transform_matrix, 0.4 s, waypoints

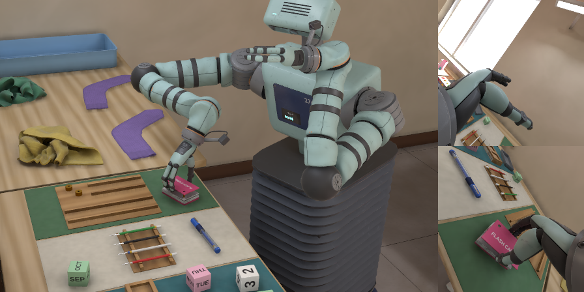R 493 -123 38, 0 0 -100, 100 -2 0, 51, tips 13 8 104, 18 72 105, 3 71 105. L 458 76 449, 52 -85 -1, -84 -51 -20, 81, tips 13 10 103, 18 -89 104, 3 -89 105. Base. Camera 1491 948 868, -66 -61 -44, -70 72 4
right matrix: 0.021 1.000 0.002 0.493 1.000 -0.021 -0.002 -0.123 -0.002 0.002 -1.000 0.038; gripper: 0.051; thumb: 0.013 0.008 0.104; index: 0.018 0.072 0.105; middle: 0.003 0.071 0.105
left matrix: -0.163 -0.835 0.525 0.458 -0.110 -0.513 -0.851 0.076 0.980 -0.197 -0.008 0.449; gripper: 0.081; thumb: 0.013 0.010 0.103; index: 0.018 -0.089 0.104; middle: 0.003 -0.089 0.105
base: 0.000 0.000 0.000

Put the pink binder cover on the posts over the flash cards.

right matrix: 0.013 1.000 0.003 0.493 1.000 -0.013 -0.002 -0.123 -0.002 0.003 -1.000 0.035; gripper: 0.036; thumb: 0.013 0.014 0.104; index: 0.018 0.068 0.105; middle: 0.003 0.068 0.105
left matrix: -0.164 -0.835 0.525 0.458 -0.110 -0.513 -0.851 0.076 0.980 -0.197 -0.008 0.449
